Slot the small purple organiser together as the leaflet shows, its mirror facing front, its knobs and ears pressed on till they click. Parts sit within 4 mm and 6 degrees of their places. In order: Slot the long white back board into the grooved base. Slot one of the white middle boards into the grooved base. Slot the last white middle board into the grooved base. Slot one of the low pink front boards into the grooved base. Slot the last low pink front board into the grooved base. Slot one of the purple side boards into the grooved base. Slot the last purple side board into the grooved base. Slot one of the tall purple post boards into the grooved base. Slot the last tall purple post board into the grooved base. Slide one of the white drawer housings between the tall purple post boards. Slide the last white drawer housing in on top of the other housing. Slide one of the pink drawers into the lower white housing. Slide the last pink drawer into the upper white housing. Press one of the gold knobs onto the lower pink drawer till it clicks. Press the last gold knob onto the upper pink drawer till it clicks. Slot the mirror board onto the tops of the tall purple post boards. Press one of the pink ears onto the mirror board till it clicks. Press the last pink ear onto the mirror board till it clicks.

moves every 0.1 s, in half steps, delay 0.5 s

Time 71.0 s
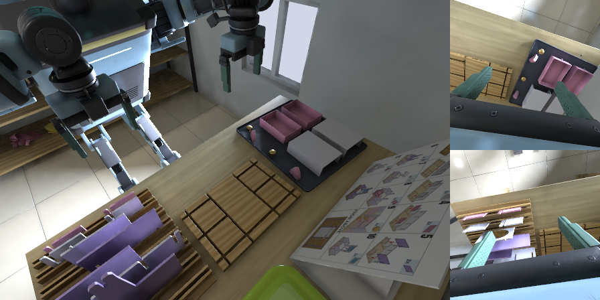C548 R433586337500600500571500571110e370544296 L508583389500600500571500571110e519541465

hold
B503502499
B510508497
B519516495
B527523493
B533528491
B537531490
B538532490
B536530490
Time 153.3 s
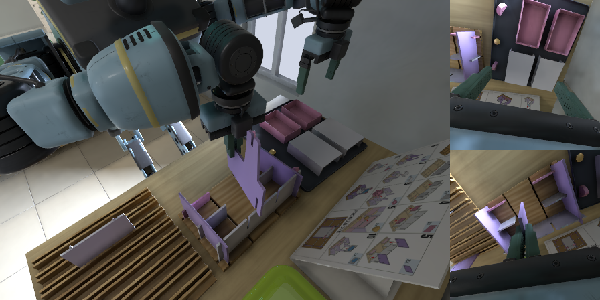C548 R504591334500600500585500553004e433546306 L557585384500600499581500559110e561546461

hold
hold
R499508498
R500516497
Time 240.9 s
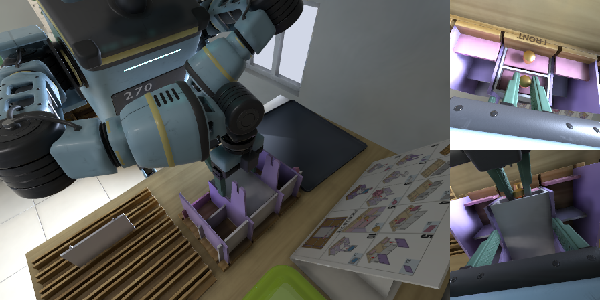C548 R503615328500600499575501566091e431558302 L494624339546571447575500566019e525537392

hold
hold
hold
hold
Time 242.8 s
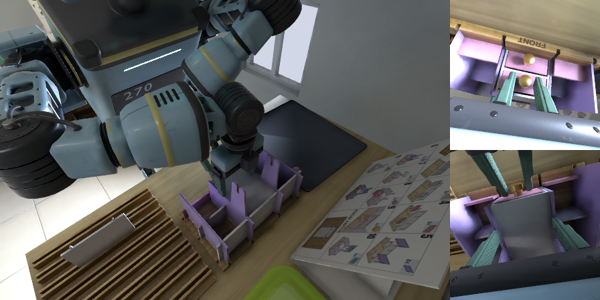C548 R503615328500600499575501566091e431558302 L492624341546571447575500567035e524538391

R476472495500512500460 L496482541506500505500
R459486486500524500460 L520484550511500512500
R434496473500538500465 L546486563518500517500
R412498464500550500500 L563486576526500521500e581470599
R401498460500558500500 L569486578528500524500e588476622
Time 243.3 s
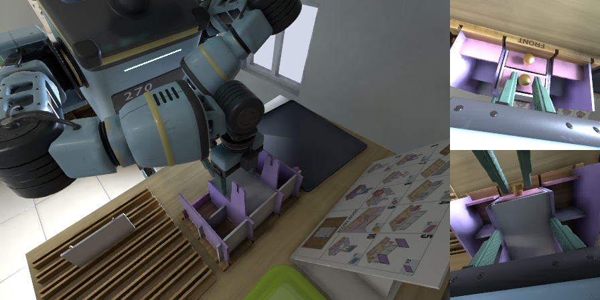C548 R502612328500600499575501566072e430556302 L491622343546572448575500566025e524536392

R398498459502560499500 L574484574527500525500e591504636
R400498461502558499500 L579484568528500524500e581520639
R398500459500558500500 L585484559528500524500e565532634
R398500459501558502500 L589482548528500524500e548538619
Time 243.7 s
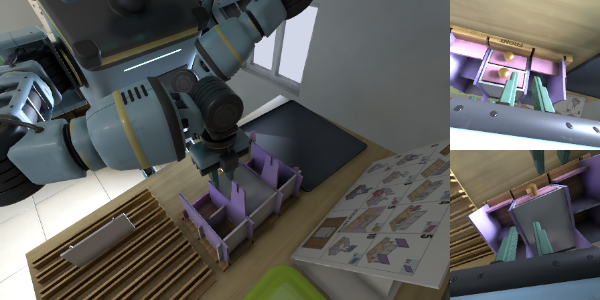C548 R489610323500600499590500544022e417555295 L499619357538582458575500567025e537531406

R398500459501558502500 L593482542528500524500
R401500460500558500500 L588484533527500522500
R398500459500560500500 L582484525523500520500
R397498458500558500500e387504523 L562486518518500514500e503510520
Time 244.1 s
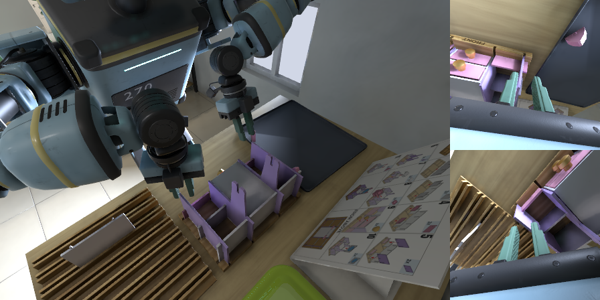C548 R467610315501600499600499501022e394555290 L516615371521595475575501566025e554534436

R401498460498556501500e393504531 L541490514512500509500e501504512
R413500465498550501500 L520496507506500505500e501502504
R431504472501540502500 Le500498500
R458514482501524502500
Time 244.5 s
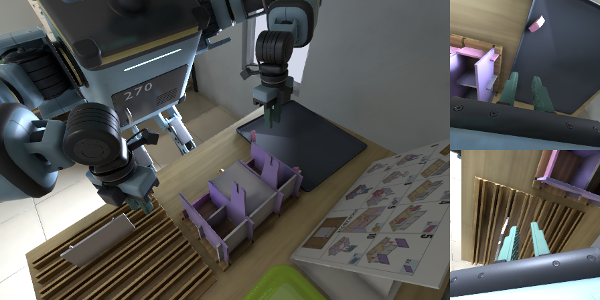C548 R445610306502600499591498458022e369557291 L535611378504600493574501567025e559540453

R481524492500512500500
R493520498
hold
R500500500
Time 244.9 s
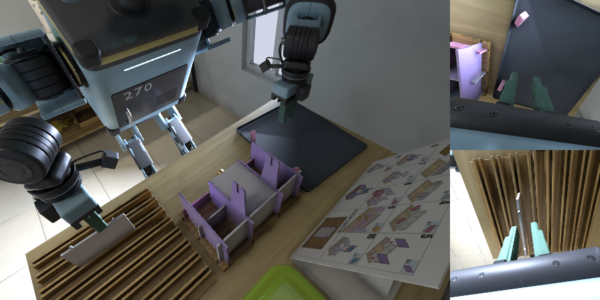C548 R426610299501600499570498428022e349558297 L540610380499600499574501567025e560540455

hold
R500502500
R503520500501498502500
R503538500502498503500
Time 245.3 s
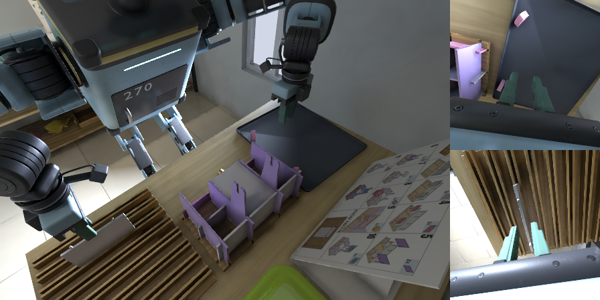C548 R424613298501600498566498425022e346560299 L540610380500600499574501567025e559540454

R502546499
R500540500
R500524503
hold
R500500500
hold
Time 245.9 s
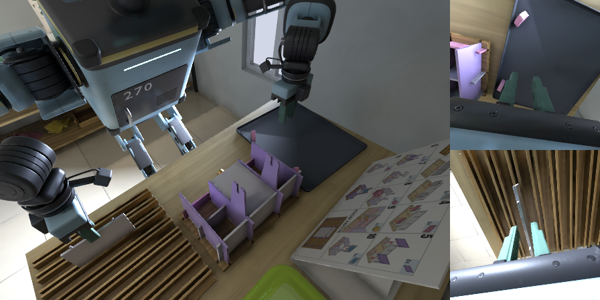C548 R424619298500600500566500425022e348562298 L540610380500600499574501567025e559540454

R500500500500500500478
R500500500
hold
hold
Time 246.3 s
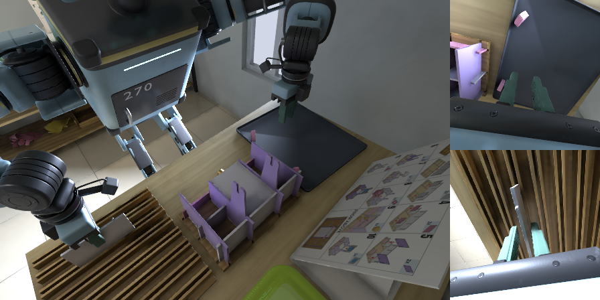C548 R424623298500600499566500425022e348563298 L540610380500600499574501567025e559540454

hold
hold
R500474500
R503444500
R520416510
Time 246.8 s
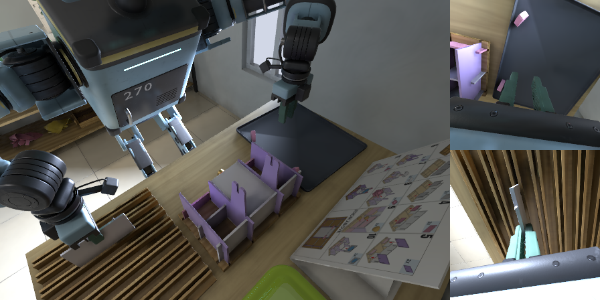C548 R424623298500600499566500425004e348563298 L540610380500600499574501567025e559540454

R543404520e547462482
R571416534501500502500e579452472
R597432544e604452468
R609444550e622452475
R612446548
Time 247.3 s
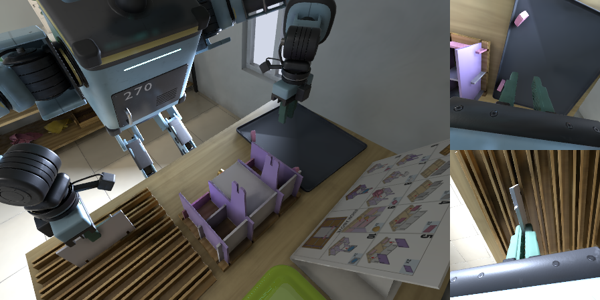C548 R425615298500600499566500425004e349560297 L540610380500600499574501567025e559540454

R611446544
R615444538
R614446531
R615446523e613460530
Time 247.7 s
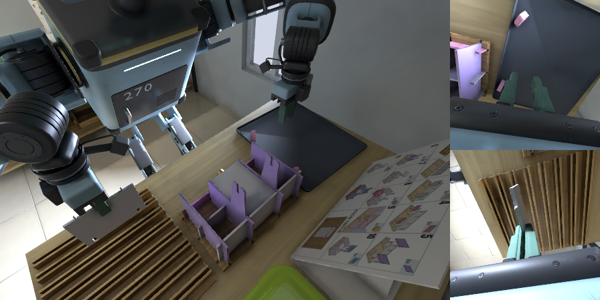C548 R441598306499600500566500425004e370549292 L540610380500600499574501567025e559540454

R618446516
R618446510
R616448507
R611452504
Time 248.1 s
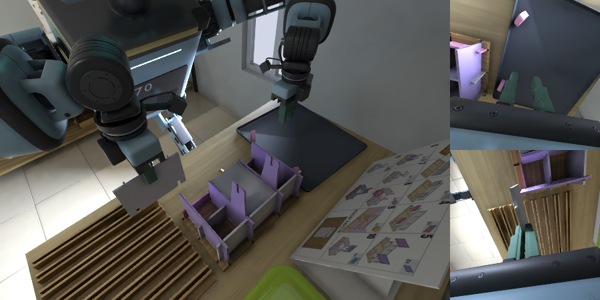C548 R466586315499600500566501425004e397541293 L540610380500600499574501567025e559540454

R596464500
R577478499
R546504498
R519526495
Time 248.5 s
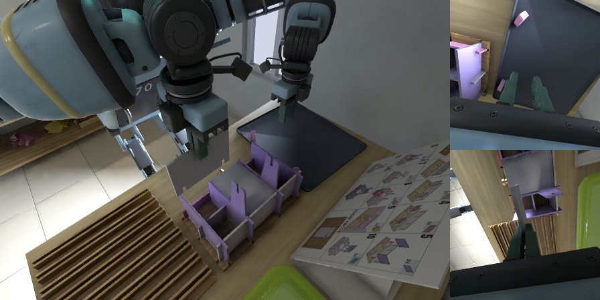C548 R491574318499600500566501425004e422534303 L540610380500600499574501567025e559540454

R505526494
R500510497500500500500
hold
hold
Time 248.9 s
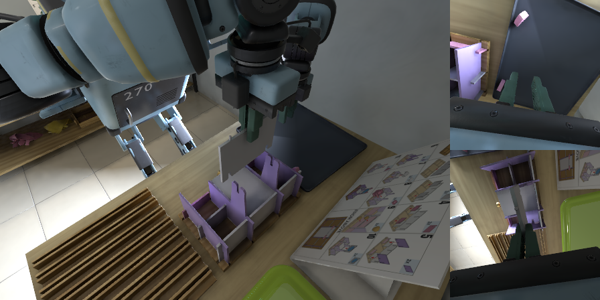C548 R510567319499600500566501425004e437533315 L541610380500600499574501567025e559540454

R500506497
R500512497
R500516497
R500518500
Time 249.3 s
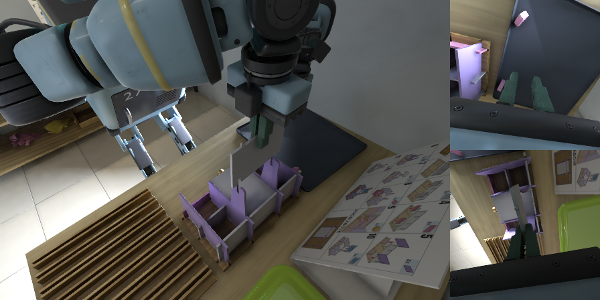C548 R512571318499600500566500425004e438535314 L540610380500600499574501567025e559540454

R500520500
R500520500
R499512498
hold
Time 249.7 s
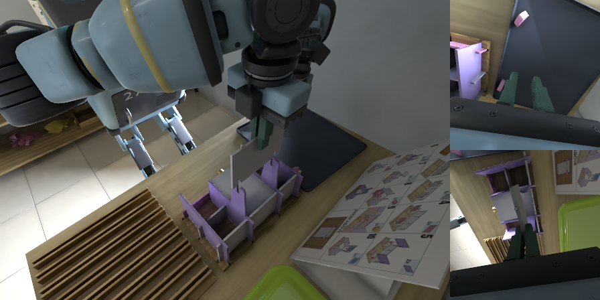C548 R512573318499600500566500425004e438536313 L540610380500600499574501567025e559540454

R500500500
hold
hold
R500502500
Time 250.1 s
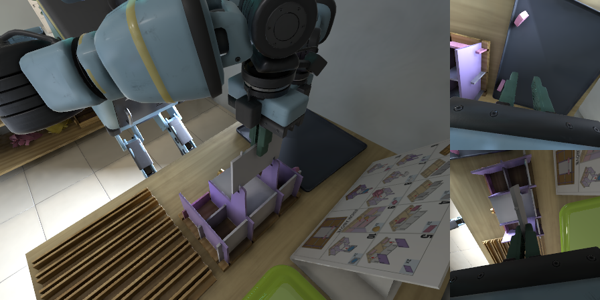C548 R512577318499600499567500425004e437538312 L540610380500600499574501567025e559540454

R500504500
R500508500
R500510500
R500510500
R500510500
R500510500
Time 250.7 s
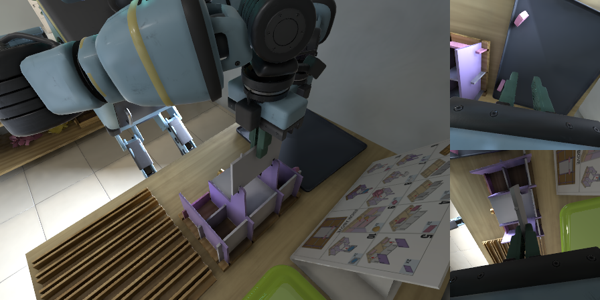C548 R512577318499600500566500425004e437538312 L540610380500600499574501567025e559540454

R500512500
R500512500
R500512500
R500510500
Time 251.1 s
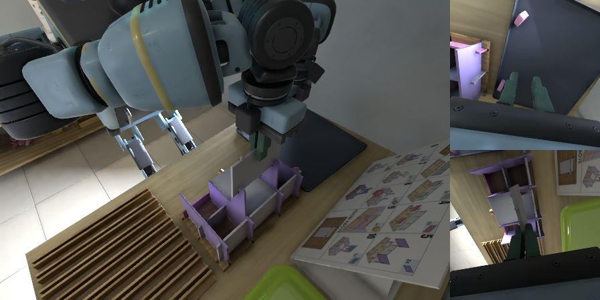C548 R512580318499600500566500425004e437539311 L540610380500600499574501567025e559540454

R500508500
hold
hold
R500502500500500500510
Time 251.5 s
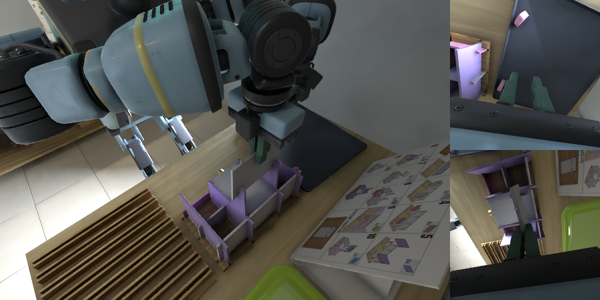C548 R512582318499600499566500425004e437540311 L540610380500600499574501567025e559540454

R500502500500500500508
hold
hold
hold
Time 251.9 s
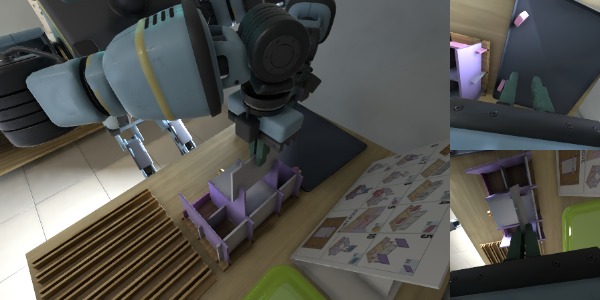C548 R512583318499600500566500425004e437541310 L540610380500600499574501567025e559540454

hold
R499478498500500500540 L491508504504510502500
R494460495500500500540 L477518510509520506500
R475460484500500500540 L461530515514530509500
R450474468500500500527e453484471 L450538520517540512500
R423486448e424488453 L444544522523546513500
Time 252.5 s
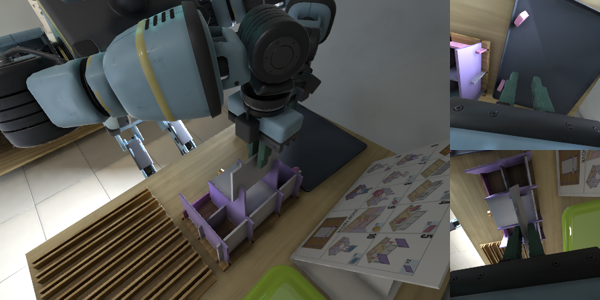C548 R512584318499600500566500425012e437541310 L540610380500600499574501567025e559540454

R404494437e406496446 L443546524526546511500
R396498433e397506448 L447542523524544509500
R395498434e399506456 L454536522520540507500
R397496435 L468526514515528503500
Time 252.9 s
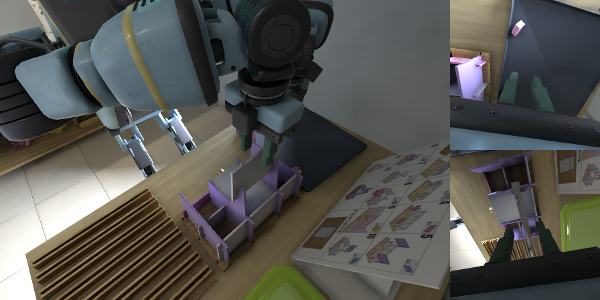C548 R508577315499600499566500425055e432537308 L535615383496600507585500553025e560543450

R397496435 L480518510511518502500
R403496438 L491508504
R413498445
R434498460 L500500500500500500500
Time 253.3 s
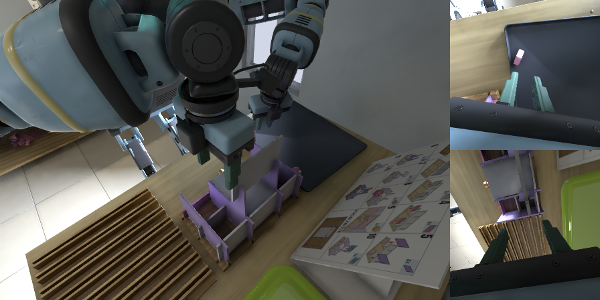C548 R487576302500600500566500425060e410537297 L523624388494596527598500522025e559546437

R457498473
R479500486
hold
hold
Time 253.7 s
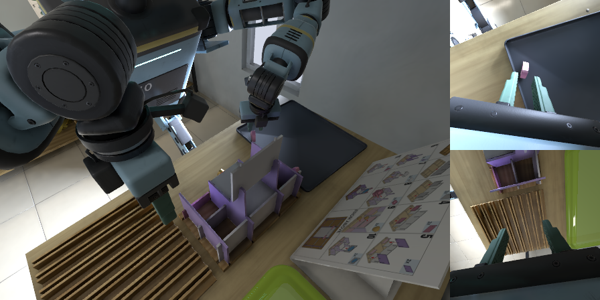C548 R466575289500600500567500425060e390540292 L519627390496594534599500511025e558547433

hold
L499518506500502500500
L498536514
L498544517e504516502
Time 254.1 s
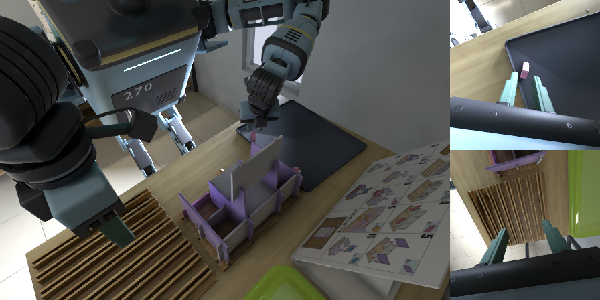C548 R458575284500600500567500425060e385542292 L519627390496594534599500510025e558548433

Re498496501 L498538514
L499520508
hold
hold
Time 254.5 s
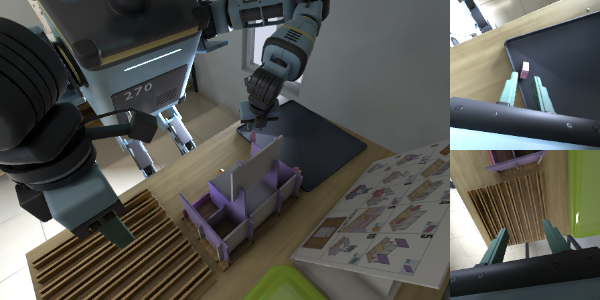C548 R458575284500600500567500425060e385542292 L519630390497594534600500509025e558550433

L500500500
L500500500500500500475
hold
hold
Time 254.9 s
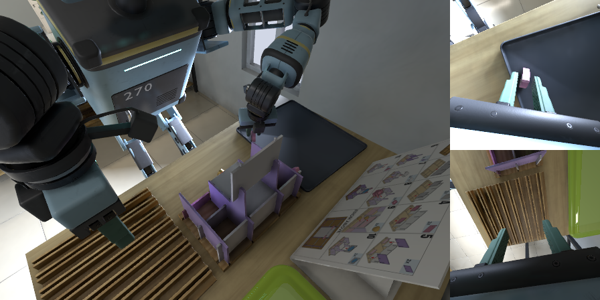C548 R458575284500600500567500425060e385541292 L519636393497594534600500510025e559551433

hold
hold
hold
L500478500
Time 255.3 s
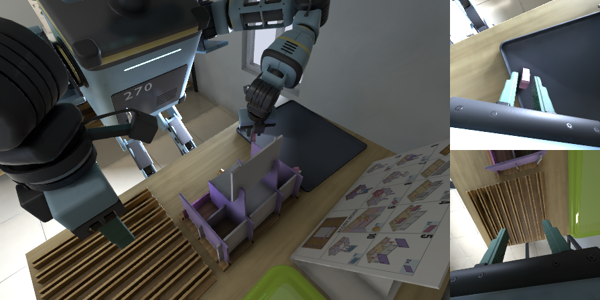C548 R458575284500600500567500425060e385541292 L519636393497594534600500510016e559551433

L499454496500498500500
L495436481500486500500
L491432464500470500500
L486432443500454500500
L484436429500442500500
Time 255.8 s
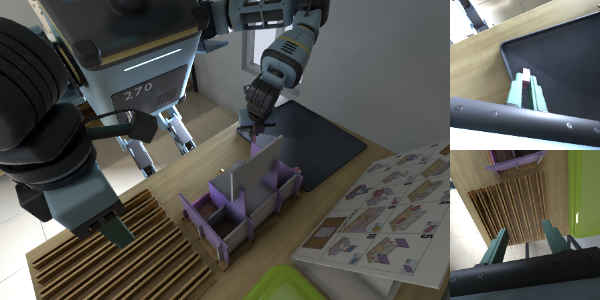C548 R458575284500600500567500425060e385541292 L519636393496594534600500510011e559550433

L482438423500438500500e481472469
L481438422500436500500e479468469
L481438422500436500500e479470473
L482438421498436501500e479474473
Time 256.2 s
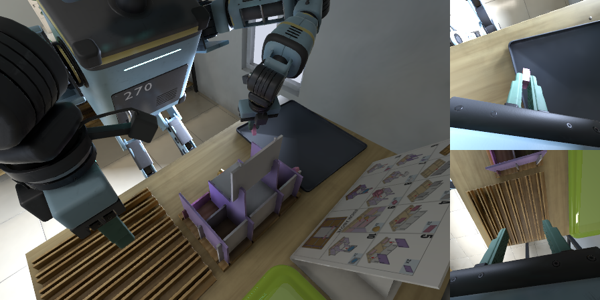C548 R458575284500600500567500425060e385541292 L517622387492594532597500525011e557544433

L484438419498436501500e477472473
L485440421500438500500e474470472
L484438419500436500500e471470469
L484438419500436500500e469468473
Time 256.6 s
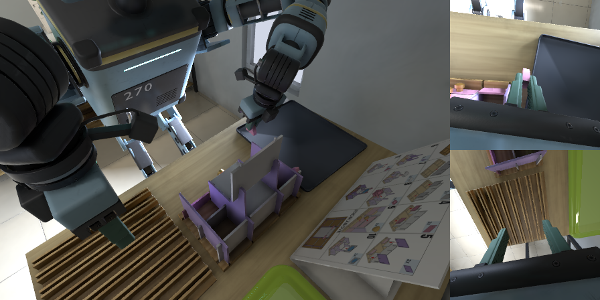C548 R458575284499600500567500425060e385541292 L513609371478594525575500566011e553538426

L485440418500436500500e465468471
R500500500 L485440418500436500500e461466472
L487438420499436498500
L488438418499436498500
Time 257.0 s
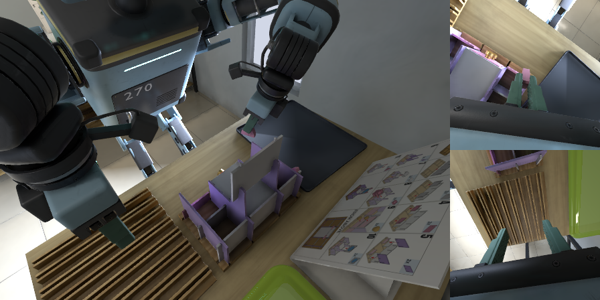C548 R458575284499600500567500425060e385541292 L510595353469594512536500593011e547532420

L488438418498438501500
L489444423498440501500
L492452436499448498500
L494466452499460498500
